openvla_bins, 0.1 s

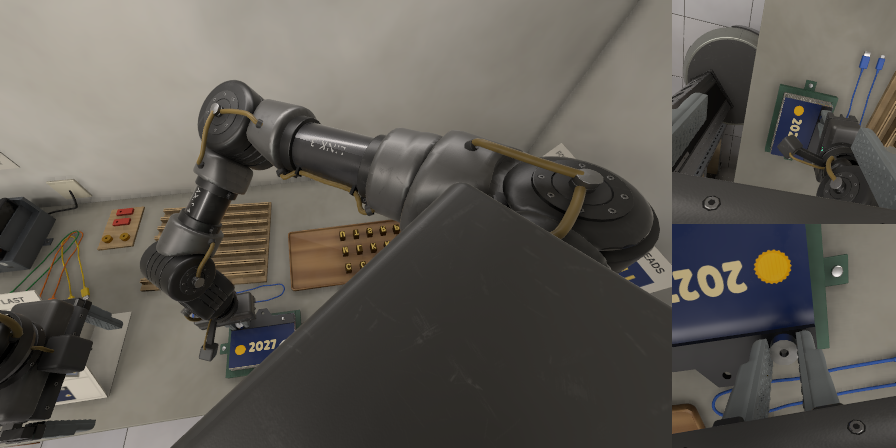R -227 233 655, 0 56 83, -98 17 -12, 20. L -319 195 371, 0 56 83, -14 -82 55, 110. Base. Head -44 56. Camera 735, 0 -56 -83

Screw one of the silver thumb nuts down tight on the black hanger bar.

128 128 128 128 151 162 20 128 128 128 128 128 128 255 128 128 128 128 128
